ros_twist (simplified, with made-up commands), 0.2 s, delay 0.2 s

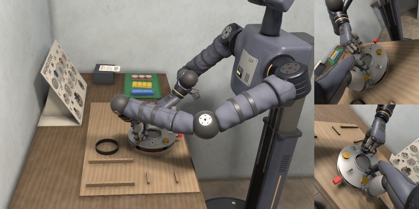R 410 -81 927, 0 0 -100, 99 15 0, 18, tips 15 31 124, 23 65 125, 6 63 124, -10 43 56, -22 42 51. L 537 9 928, 0 0 -100, 76 65 0, 17, tips 16 -31 125, 24 -61 125, 7 -66 125, -10 -41 61, -22 -40 55. Base. Camera 798 1145 1732, -24 -84 -48, -97 24 5

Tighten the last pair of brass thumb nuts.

right_twist: {linear: {x: 0.001, y: 0.002, z: -0.002}, angular: {x: 0.00, y: 0.00, z: 0.00}}
right_gripper: {position: 0.003}
right_thumb: {thumb_x: -0.002, thumb_y: -0.006, thumb_z: 0.001}
right_index: {index_x: 0.000, index_y: 0.000, index_z: 0.000}
right_middle: {middle_x: 0.000, middle_y: 0.005, middle_z: 0.005}
right_ring: {ring_x: 0.000, ring_y: 0.000, ring_z: 0.000}
right_little: {little_x: 0.000, little_y: 0.000, little_z: 0.000}
left_twist: {linear: {x: 0.008, y: -0.009, z: -0.002}, angular: {x: 0.02, y: 0.00, z: 2.04}}
left_gripper: {position: 0.038}
left_thumb: {thumb_x: 0.000, thumb_y: 0.026, thumb_z: 0.001}
left_index: {index_x: 0.000, index_y: -0.021, index_z: 0.000}
left_middle: {middle_x: 0.001, middle_y: -0.011, middle_z: 0.000}
left_ring: {ring_x: 0.000, ring_y: 0.000, ring_z: 0.007}
left_little: {little_x: 0.000, little_y: 0.000, little_z: 0.000}
cmd_vel: {linear: {x: 0.000, y: 0.000}, angular: {z: 0.00}}
